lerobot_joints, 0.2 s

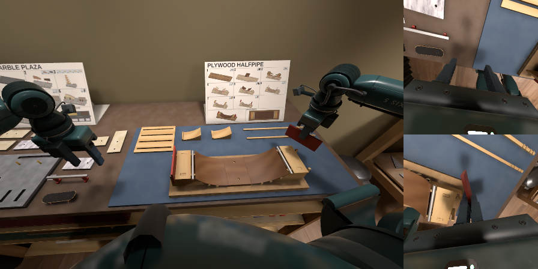R joints 111 89 -112 113 -99 89 1, 367 -465 1011, 5 -14 -99, 39 -91 15, 5. L joints 77 53 -74 107 84 -98 -140, 443 238 1011, 0 -1 -100, -22 -98 1, 60. Torso joints 447. Base. Head -15 45. Camera 108 -21 1378, 68 -19 -71, -26 -96 0
{"right_j1.pos": 111.0, "right_j2.pos": 89.4, "right_j3.pos": -112.2, "right_j4.pos": 113.3, "right_j5.pos": -99.0, "right_j6.pos": 89.3, "right_j7.pos": 1.0, "right_grip.pos": 4, "left_j1.pos": 76.6, "left_j2.pos": 52.8, "left_j3.pos": -73.6, "left_j4.pos": 107.3, "left_j5.pos": 84.3, "left_j6.pos": -97.6, "left_j7.pos": -139.8, "left_grip.pos": 54, "t1.pos": 447.4, "forward.pos": 0.0, "left.pos": 0.0, "turn_left.pos": 0.0, "pan.pos": -15.3, "tilt.pos": 44.9}

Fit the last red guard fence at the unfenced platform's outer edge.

{"right_j1.pos": 110.9, "right_j2.pos": 89.8, "right_j3.pos": -110.2, "right_j4.pos": 119.9, "right_j5.pos": -99.8, "right_j6.pos": 95.3, "right_j7.pos": 21.9, "right_grip.pos": 0, "left_j1.pos": 76.6, "left_j2.pos": 52.8, "left_j3.pos": -73.6, "left_j4.pos": 107.3, "left_j5.pos": 84.3, "left_j6.pos": -97.6, "left_j7.pos": -139.8, "left_grip.pos": 54, "t1.pos": 447.4, "forward.pos": 0.0, "left.pos": -0.1, "turn_left.pos": 0.0, "pan.pos": -15.3, "tilt.pos": 44.9}
